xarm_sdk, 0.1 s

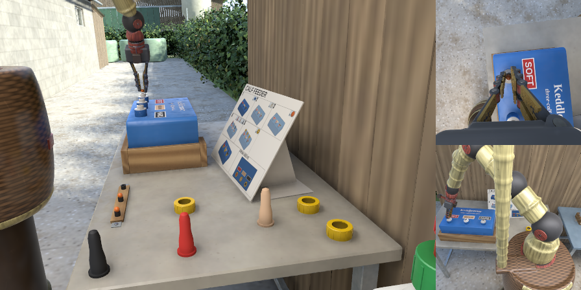R 479 604 1004, 5 36 -93, 99 -17 -1, 13. Camera 381 -933 1197, 25 92 -29, 96 -27 -4
arm.set_servo_cartesian([479.0, 603.6, 1004.5, -179.5, -21.3, 79.9])
arm.set_gripper_position(83)

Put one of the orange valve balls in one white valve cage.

arm.set_servo_cartesian([479.9, 604.8, 1000.8, -179.9, -21.8, 80.6])
arm.set_gripper_position(154)
